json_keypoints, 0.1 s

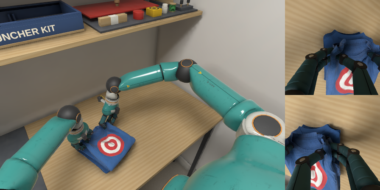R 599 -102 73, 9 20 -97, 14 -97 -19, 3, tips 0 -19 145, 12 1 145, -12 1 146. L 585 40 79, 15 -14 -98, 10 -98 15, 0, tips 0 14 144, 12 -3 147, -12 -3 146. Base. Camera 119 212 738, 49 -58 -65, -75 -66 3
{"right": {"points": [587.7, -126.0, 189.5, 597.0, -90.3, 74.8, 600.3, -112.7, 70.4], "thumb": [0.0, -19.4, 145.0], "index": [11.5, 0.8, 144.9], "middle": [-11.5, 0.8, 146.3]}, "left": {"points": [567.5, 56.6, 196.4, 586.3, 30.5, 80.3, 584.2, 50.2, 77.3], "thumb": [0.0, 13.9, 144.5], "index": [11.5, -3.4, 147.0], "middle": [-11.5, -2.7, 146.4]}, "base": [0.0, 0.0, 0.000]}

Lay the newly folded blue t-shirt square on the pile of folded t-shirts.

{"right": {"points": [600.2, -124.3, 184.4, 605.2, -90.3, 69.0, 608.0, -110.0, 65.0], "thumb": [0.0, 12.5, 127.4], "index": [11.5, -19.7, 132.9], "middle": [-11.5, -23.5, 130.9]}, "left": {"points": [580.1, 58.0, 191.9, 594.8, 31.6, 75.3, 592.5, 51.2, 72.3], "thumb": [0.0, -16.9, 126.6], "index": [11.5, 21.9, 131.4], "middle": [-11.5, 20.3, 132.4]}}
